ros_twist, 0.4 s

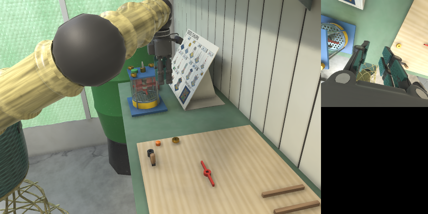R 727 -64 206, 0 0 -100, -11 -99 0, 35. Base. Camera 446 -900 555, 26 84 -47, 94 -33 -6

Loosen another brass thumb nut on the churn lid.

twist: {linear: {x: 0.023, y: 0.229, z: 0.090}, angular: {x: 0.01, y: 0.00, z: -1.04}}
gripper: {position: 0.035}
cmd_vel: {linear: {x: 0.000, y: 0.000}, angular: {z: 0.000}}
